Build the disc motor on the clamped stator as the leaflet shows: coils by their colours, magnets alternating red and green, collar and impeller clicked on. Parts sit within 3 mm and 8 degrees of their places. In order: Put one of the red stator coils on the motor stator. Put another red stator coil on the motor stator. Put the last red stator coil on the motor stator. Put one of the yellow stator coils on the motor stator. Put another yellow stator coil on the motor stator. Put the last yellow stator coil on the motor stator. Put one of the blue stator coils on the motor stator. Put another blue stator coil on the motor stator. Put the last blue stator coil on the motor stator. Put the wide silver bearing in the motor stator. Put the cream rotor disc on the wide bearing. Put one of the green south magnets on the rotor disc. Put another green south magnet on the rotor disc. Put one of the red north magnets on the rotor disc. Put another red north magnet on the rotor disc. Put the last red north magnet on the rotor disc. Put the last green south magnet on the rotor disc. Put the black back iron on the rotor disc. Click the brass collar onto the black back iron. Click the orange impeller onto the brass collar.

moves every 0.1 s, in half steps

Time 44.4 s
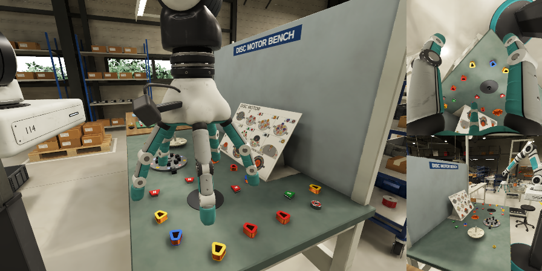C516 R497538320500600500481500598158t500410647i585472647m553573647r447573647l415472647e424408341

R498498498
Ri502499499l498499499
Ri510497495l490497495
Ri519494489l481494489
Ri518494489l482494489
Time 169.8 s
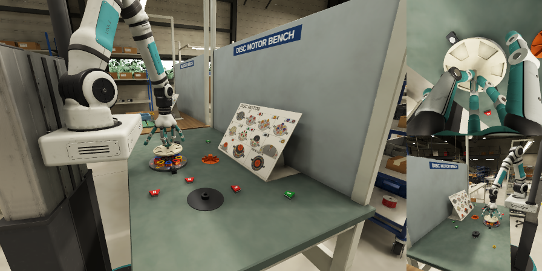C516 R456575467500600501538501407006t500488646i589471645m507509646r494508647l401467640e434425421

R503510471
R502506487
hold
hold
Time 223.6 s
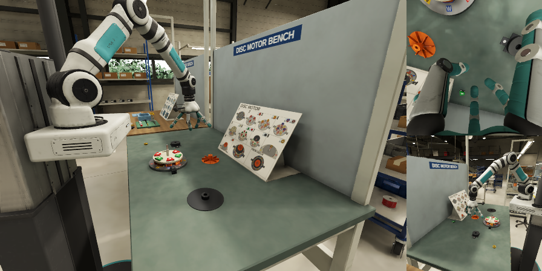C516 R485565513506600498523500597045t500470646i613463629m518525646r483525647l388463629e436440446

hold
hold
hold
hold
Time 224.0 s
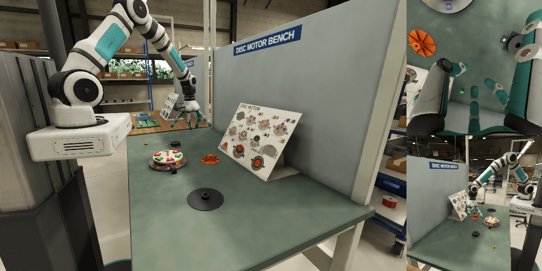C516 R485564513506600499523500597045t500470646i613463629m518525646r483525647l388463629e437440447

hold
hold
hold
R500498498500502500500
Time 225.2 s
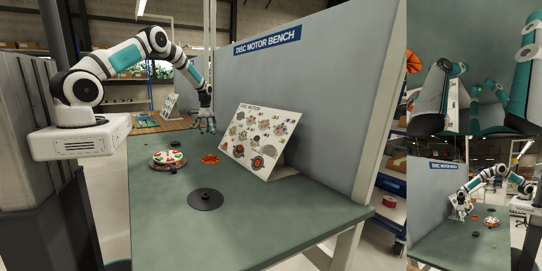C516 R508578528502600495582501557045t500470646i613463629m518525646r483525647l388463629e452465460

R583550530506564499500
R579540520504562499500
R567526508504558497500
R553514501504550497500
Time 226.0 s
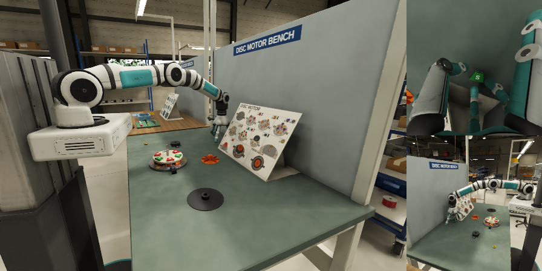C516 R530589533500600498600500493045t500470646i613463629m518525646r483525647l388463629e464494463

hold
hold
Rt500498500m501502500r498502500
Rt500494500m503504500r496505500
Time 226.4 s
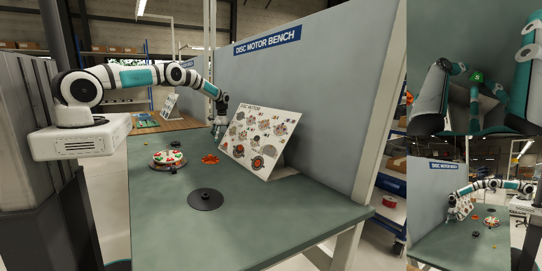C516 R530589533500600498600499493047t500469646i613463629m519526646r482526647l388463629e464494463

Rt500492500m504506500r495506500
hold
hold
hold
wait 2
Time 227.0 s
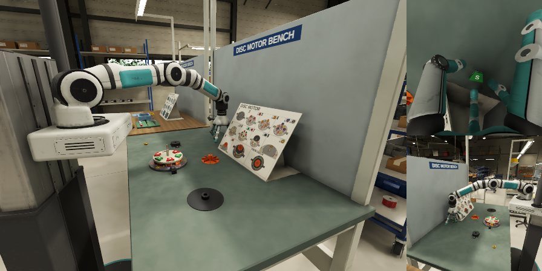C516 R530589533501600498600499493061t500461646i613463629m522531646r477531647l388463629e464494463

R499504496
R499512496
R499518496
R499520496
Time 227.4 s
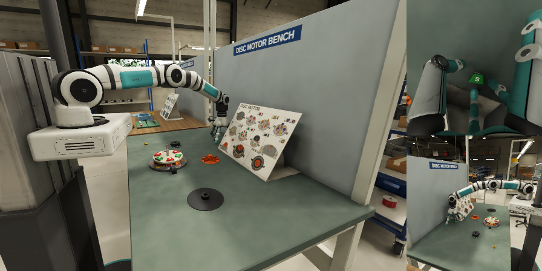C516 R530592533501600498600499493061t500461646i613463629m522531646r477531647l388463629e464496463

R497518496
R498512498500498498500
hold
hold
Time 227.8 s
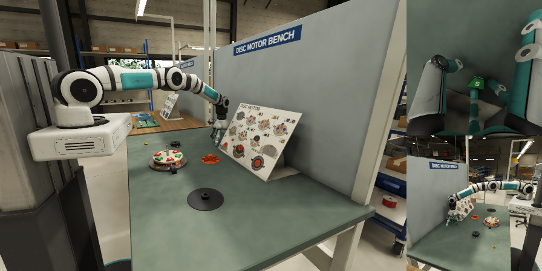C516 R530595533501600498600499494061t500461646i613463629m522531646r477531647l388463629e464498463

hold
Rt500503500m499498500r502497500
Rt500506500m496495500r504494500
Rt500509500m495492500r506492500
R499498496500502500500t500511500m493491500r507491500
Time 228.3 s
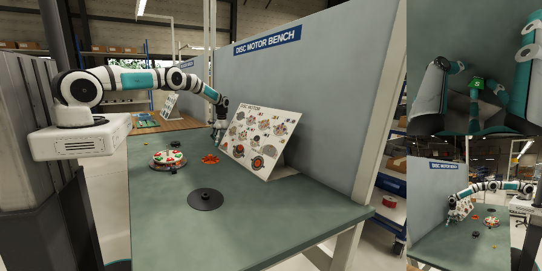C516 R530595533501600498600499494050t500467646i613463629m519527646r481526647l388463629e464498463

Rt500511500m493491500r507490500
R497498496t500511500m493491500r507491499
Rt500500499m500500499r501499498
Rt500500498i498501502m500500498r501499497l504501503
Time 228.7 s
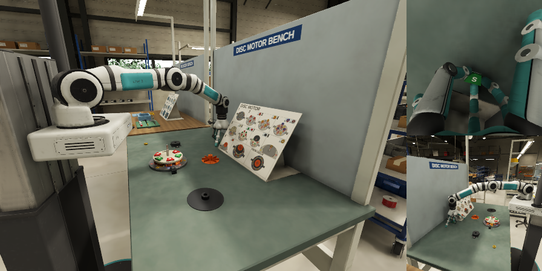C516 R530595533501600498600499493028t500479646i613463629m513518647r487517647l388463629e464499463

Rt500502496i495502505m499498496r502498496l506502505
Rt500510496i494502505m494492497r506492497l506502505
Ri494502505m495493498r505493498l506502505
Rt500505499i494502505m496495499r504495499l506502505
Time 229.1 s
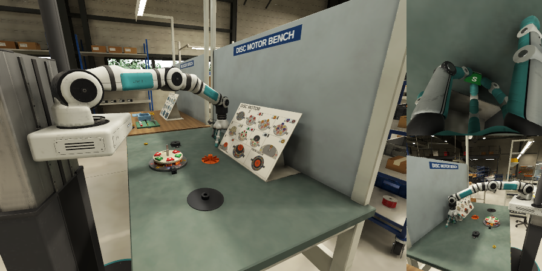C516 R530595533501600498600499493024t500480644i607465635m513517645r488515645l394465635e464499463

Rt500505498i494502505l506502504
Ri494502505l506502504
Rt500506498l506502504
Rm496495497l507502504
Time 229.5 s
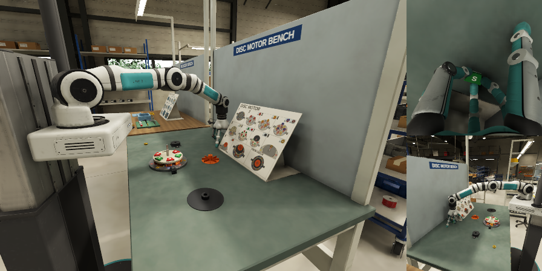C516 R531595533501600498600499493024t500480645i600467640m513517645r488515645l401468640e464499463

Rt500506497r505495497l507502504
R498494498t500507497m495495497l506502504
R498486498l505502503
R497474496
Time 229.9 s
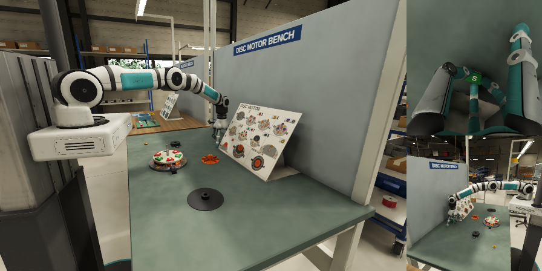C516 R530594533501600497600499493024t500480645i600467640m513517645r488515645l408470644e464498463

R497468496l501501500
R499472496502500500500
R496482499l501500500
R487488504500502500500
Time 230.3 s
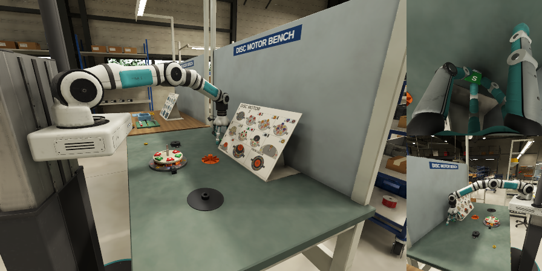C516 R530590533501600498600499493024t500481645i600467640m513517645r488515645l410471645e464494463

R472492511500504500500
R451492509
R433490502500502500500
R422490483
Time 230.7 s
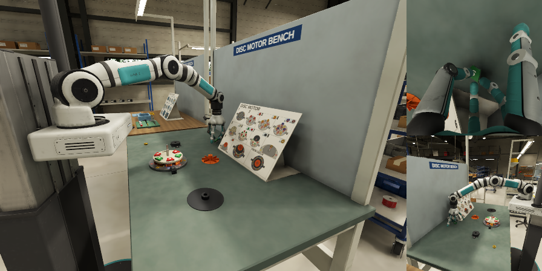C516 R521588535501600498600499491015t500485643i600467640m510514644r491512644l411471645e460485464

R418496464m498497499r502497499
R422500441502498502500t500501500
R441504441t500494504i513496489m504504504r496505504l476493484
R472502466t500493504
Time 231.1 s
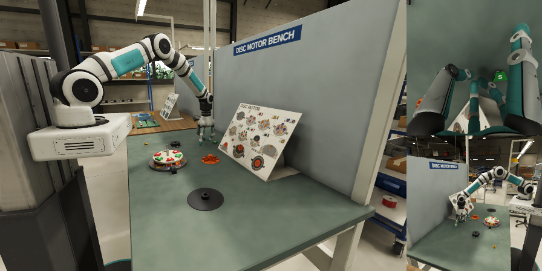C516 R505589526501600499600499492012t500486643i602467639m509512644r492511643l406469643e453466460

R492500491t500498501i509497492m501501501r499501501l483495488
Rt500499501i505498495m500500501r499501501l494498494
R498498498500500500500t500501500i502499498m499499500l498499498
R500496500500506500500t500498501m501502501r499502501
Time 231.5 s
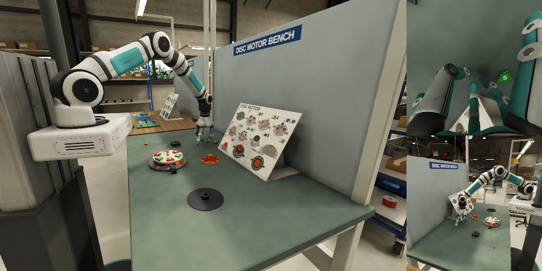C516 R504589525501600499600499492019t500482646i612463630m511515646r490514646l388464630e453466460

R505496503500516500500t500493500m504506500r496506500
R512496508500536500500t500489501m507509501r493509501
R519496513502556500500t500490500m506509500r493509500
R524496518502574500500
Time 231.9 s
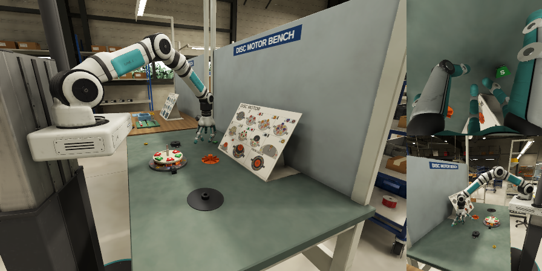C516 R507589527500600499594499466038t500472646i612463629m516522647r484521646l387464629e454468461

R528494519500588500500t500497500m502503500r498503500
R528496519500594500500
R530496519502596500500
R530498521502592498500
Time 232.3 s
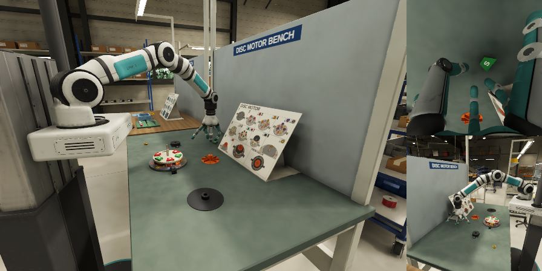C516 R513588532500600499550500413044t500470646i612463629m518525647r482524646l387464629e457476463

R530500521502588498500
R525504516502576500500
R518506511500562500500
R509506505500544500500
